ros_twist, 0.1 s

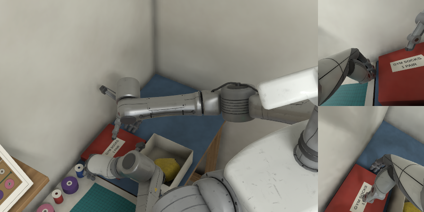R 667 185 53, -13 47 -87, 52 -71 -47, 84, tips 10 1 134, 25 101 135, 6 101 135, -12 102 131. L 553 314 29, 32 12 -94, -57 -77 -29, 0, tips 18 -44 134, 25 -55 135, 7 -54 135, -11 -55 131. Base. Camera -204 412 1132, 63 -27 -73, -41 -91 -1

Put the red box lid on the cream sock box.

right_twist: {linear: {x: -0.014, y: 0.018, z: -0.019}, angular: {x: 0.00, y: 0.00, z: 0.00}}
right_gripper: {position: 0.084}
right_thumb: {thumb_x: 0.000, thumb_y: 0.000, thumb_z: 0.000}
right_index: {index_x: 0.000, index_y: 0.000, index_z: 0.000}
right_middle: {middle_x: 0.000, middle_y: 0.000, middle_z: 0.000}
right_ring: {ring_x: 0.000, ring_y: 0.000, ring_z: 0.000}
left_twist: {linear: {x: 0.016, y: -0.019, z: -0.017}, angular: {x: 0.00, y: 0.00, z: 0.00}}
left_gripper: {position: 0.000}
left_thumb: {thumb_x: 0.000, thumb_y: 0.000, thumb_z: 0.000}
left_index: {index_x: 0.000, index_y: 0.000, index_z: 0.000}
left_middle: {middle_x: 0.000, middle_y: 0.000, middle_z: 0.000}
left_ring: {ring_x: 0.000, ring_y: 0.000, ring_z: 0.000}
cmd_vel: {linear: {x: 0.000, y: 0.000}, angular: {z: 0.00}}
